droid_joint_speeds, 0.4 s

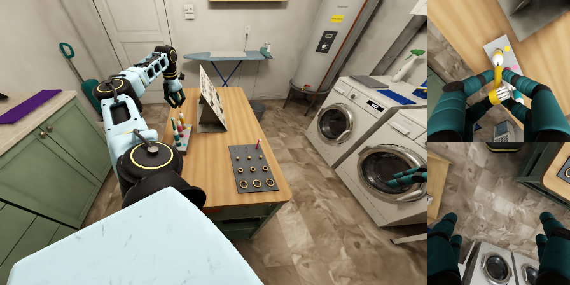R joints 108 12 -96 57 -74 97 135, 565 -70 287, 0 0 -100, 0 100 0, 112, tips 19 -66 131, 19 66 131, -19 66 131, -19 -66 131. L joints 73 99 -67 57 90 -96 78, 269 732 207, 0 -1 -100, 49 -87 1, 7, tips 19 11 131, 19 -13 131, -19 -6 128, -19 6 128. Torso joints 753. Base. Head 59 45. Camera 95 73 595, 36 60 -71, 86 -52 0

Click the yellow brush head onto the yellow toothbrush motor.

[0.00, 0.00, 0.00, -0.01, 0.00, 0.00, 0.00, 0.00, 0.000, 0.000, 0.000, 0.000, 0.000, 0.000, 0.000, 0.000, 0.000, 0.000, 0.000, 0.000, -0.02, 0.00, -0.03, -0.01, 0.03, 0.04, -0.01, 1.00, 0.000, 0.000, 0.000, 0.000, 0.000, 0.000, 0.000, 0.000, 0.000, 0.000, 0.000, 0.000, 0.000, 0.000, 0.000, 0.000, 0.00, 0.00]
